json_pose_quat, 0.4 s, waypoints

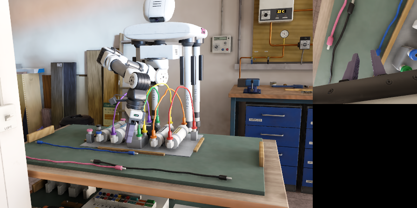R 817 75 99, 8 -21 -97, -83 -55 5, 26. Base. Camera 1785 527 429, -93 -32 -18, -32 95 -2
{"arm": {"position": [0.817, 0.075, 0.099], "rotation": [0.075, 0.876, -0.468, 0.088], "gripper": 0.026}, "base": [0.000, 0.000, 0.000]}

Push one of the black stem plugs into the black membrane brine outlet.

{"arm": {"position": [0.853, 0.052, 0.088], "rotation": [0.187, 0.780, -0.545, 0.245]}}
